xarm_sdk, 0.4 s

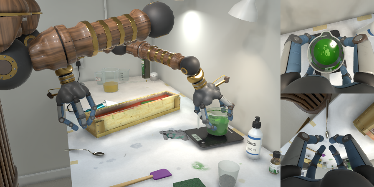R 268 85 134, 21 -15 -97, 97 16 19, 32, tips 0 -30 177, 22 0 175, 0 22 175, -22 0 175. L 858 16 98, 48 -10 -87, 45 -83 35, 99, tips 0 55 178, 59 -1 178, 0 -64 178, -60 0 179. Camera 219 -895 572, 27 91 -31, 95 -30 -3
right.set_servo_cartesian([268.2, 85.2, 134.4, 169.0, 10.5, 97.1])
right.set_gripper_position(140)
right.move_thumb(0.0, -30.0, 176.6)
right.move_index(21.7, 0.0, 175.2)
right.move_middle(0.0, 21.8, 175.1)
right.move_ring(-21.7, 0.0, 175.2)
left.set_servo_cartesian([858.0, 15.5, 98.4, 158.3, -20.8, 36.4])
left.set_gripper_position(430)
left.move_thumb(0.0, 54.7, 177.6)
left.move_index(59.1, -1.2, 178.2)
left.move_middle(-0.1, -63.6, 178.5)
left.move_ring(-59.7, 0.0, 178.6)

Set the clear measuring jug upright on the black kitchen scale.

right.set_servo_cartesian([227.2, 114.7, 86.3, 169.2, 10.4, 97.3])
right.set_gripper_position(174)
right.move_thumb(0.0, -29.9, 178.5)
right.move_index(30.1, 0.0, 178.5)
right.move_middle(0.0, 30.2, 178.5)
right.move_ring(-30.1, 0.0, 178.5)
left.set_servo_cartesian([857.7, 16.8, 91.3, 158.1, -20.9, 36.5])
left.set_gripper_position(367)
left.move_thumb(0.0, 37.0, 172.6)
left.move_index(31.2, 0.2, 170.3)
left.move_middle(0.2, -34.9, 171.5)
left.move_ring(-30.7, 0.3, 170.6)
